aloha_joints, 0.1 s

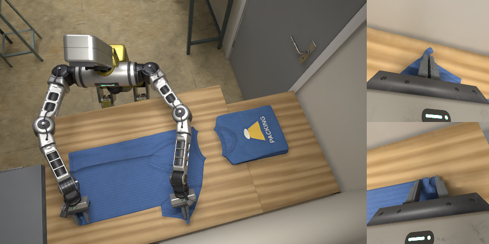R joints 97 10 -114 42 -88 40 28, 745 -112 18, 68 12 -72, 18 -98 1, 36. L joints 97 34 -108 45 -98 41 31, 743 371 42, 72 14 -68, 19 -98 0, 3. Torso joints 226. Base. Camera 750 325 1223, -37 4 -93, 5 100 3
[1.695, 0.585, -1.882, 0.780, -1.719, 0.723, 0.548, 0.03, 1.696, 0.178, -1.986, 0.733, -1.536, 0.703, 0.493, 0.32, 0.226, 0.000, 0.000, 0.000]

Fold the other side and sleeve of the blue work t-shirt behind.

[1.693, 0.582, -1.881, 0.773, -1.715, 0.723, 0.543, 0.05, 1.686, 0.170, -1.987, 0.727, -1.534, 0.701, 0.500, 0.28, 0.225, 0.000, 0.000, 0.000]
